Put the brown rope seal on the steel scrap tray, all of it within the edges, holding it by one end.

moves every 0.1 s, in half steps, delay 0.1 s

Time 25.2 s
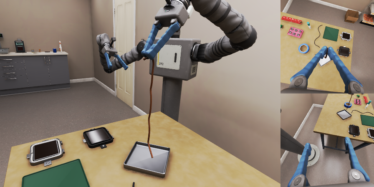C518 R470551521549565442434483426124e436567619 L508518380450580466442499582003e610501433

L499528498
L502554499
L517582501
L533590508499500498500
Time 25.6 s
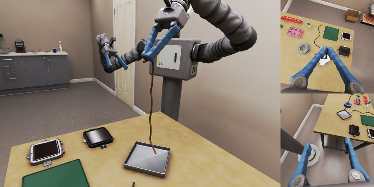C518 R470551521549565442434483426124e436567619 L508520380450580466442500582003e610503433

L550586531
L549576555
L521570571
L481566571
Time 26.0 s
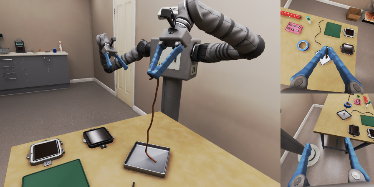C518 R470551521549565442434483426124e436567619 L514535384451580465442501582003e621511432

L439568549
L412566520
L405566487502502499500
L408566460
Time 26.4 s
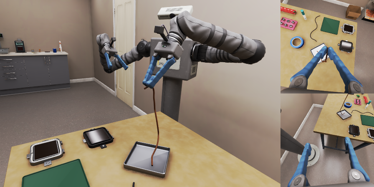C518 R470551521549565442434483426124e436567619 L508546392451580465442500582003e619515431

L424566436500500500500
L441566419
L467566405
L493566399
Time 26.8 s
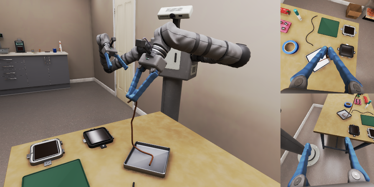C518 R470551521549565442434483426124e436567619 L495556384452581466443500582003e604520431

L524566401
L550566410
L574566429
L589566451
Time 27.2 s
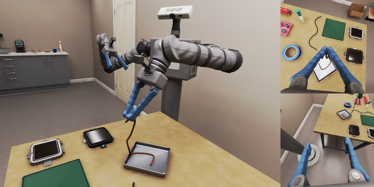C518 R470551521549565442434483426124e436567619 L496567369452581466443500582003e600525431

L598566477498502501500
L602566503500504500500
L595568532500512500500
L583568555500522500500
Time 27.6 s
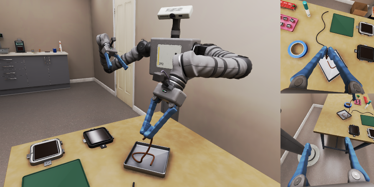C518 R470551521549565442434483426124e436567619 L511578363451580466443501582003e613532431

L563568578502534499500
L542566590502542499500
L515564595503546500500
L490564593503548500500
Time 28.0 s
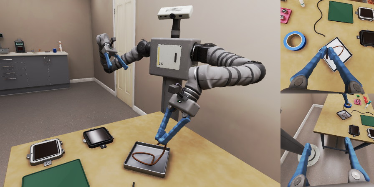C518 R470551521549564442434483426124e436567619 L522589374447580473456501590003e629537433

L466566581503550500500
L449568570500550500500
L443568551500544500500
L442564534500536500500
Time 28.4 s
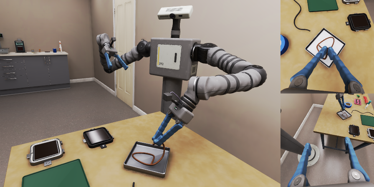C518 R470551521549565442434483426124e436567619 L519599387442580489482500598003e630542434

L450558519500524500500
L460548508500514500500
L476530502
L487516500
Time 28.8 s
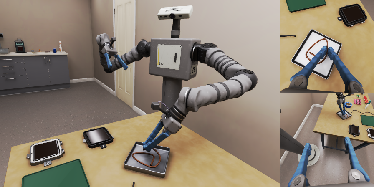C518 R470551521549565442434483426124e436567619 L510609392441580499499500600003e621547434

hold
hold
hold
L500500500500500500519
hold
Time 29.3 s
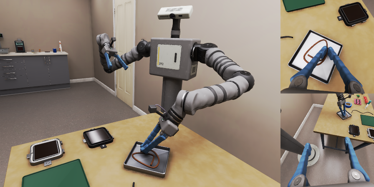C518 R470551521549565442434483426124e436567619 L509611392441580499500500600003e619548434

hold
hold
hold
hold
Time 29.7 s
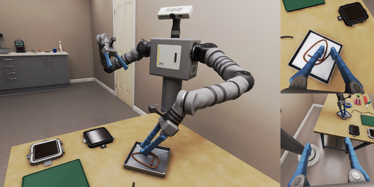C518 R470551521549565442434483426124e436567619 L509611392441580499500500600022e619548434

L500496500
L503476500
L507452499500500500522
L517426501
L527408501500500500540
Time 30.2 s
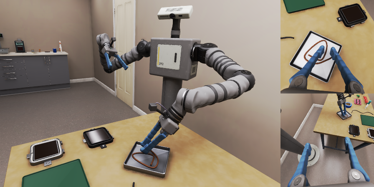C518 R470551521549565442434483426124e436567619 L509608392440580499500501600022e620547434

L538398502500500500540
L543398501500500500540
L543412501500502500539
L537428500
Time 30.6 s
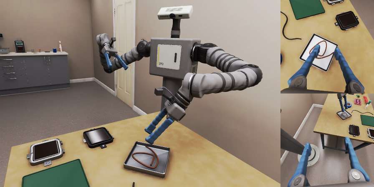C518 R470551521549565442434483426124e436567619 L514593392440580499499501600063e626540433

L524454501
L514476501503500500500
hold
L502498499
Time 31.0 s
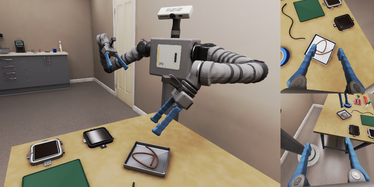C518 R470551521549565442434483426124e436567619 L519584392440580499500501600079e631535433

hold
hold
hold
hold
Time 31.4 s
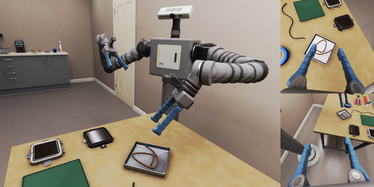C518 R470551521549565442434483426124e436567619 L519583392440580500500500600079e631535433

hold
hold
hold
hold
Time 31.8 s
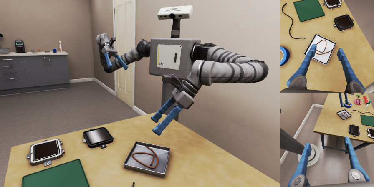C518 R470551521549565442434483426124e436567619 L519583392440580500500500600079e631535433

hold
hold
hold
hold
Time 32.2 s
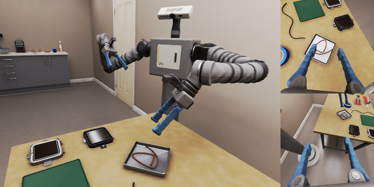C518 R470551521549565442434483426124e436567619 L519583392440580500500500600079e631535433

done
